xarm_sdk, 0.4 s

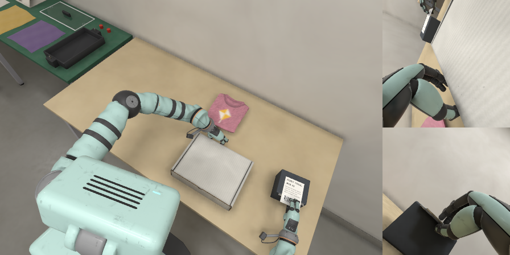R 539 -345 877, 85 14 -50, 50 8 86, 7, tips 13 29 104, 17 50 105, 4 49 105. L 624 38 855, 29 5 -96, -15 99 0, 40, tips 13 -13 104, 18 -66 105, 3 -65 105. Base. Camera 104 -119 1745, 48 27 -84, 56 -82 5
right.set_servo_cartesian([538.6, -344.8, 876.5, 120.1, -0.3, 99.5])
right.set_gripper_position(79)
right.move_thumb(12.8, 29.4, 104.5)
right.move_index(17.4, 50.0, 105.2)
right.move_middle(3.6, 49.0, 105.4)
left.set_servo_cartesian([624.4, 38.1, 855.4, 179.8, 16.9, -171.6])
left.set_gripper_position(423)
left.move_thumb(12.6, -12.8, 104.0)
left.move_index(17.8, -65.6, 105.3)
left.move_middle(3.0, -65.5, 105.3)
base.move(0.0, 0.0, 0.0)

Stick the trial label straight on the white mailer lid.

right.set_servo_cartesian([538.4, -344.8, 876.6, 120.1, -0.3, 99.5])
right.set_gripper_position(0)
right.move_thumb(12.8, 36.1, 104.5)
right.move_index(17.4, 43.8, 105.3)
right.move_middle(3.6, 47.2, 104.9)
left.set_servo_cartesian([624.2, 38.1, 855.6, 179.9, 16.9, -171.6])
left.move_thumb(13.3, -12.9, 104.5)
left.move_index(17.9, -65.4, 105.3)
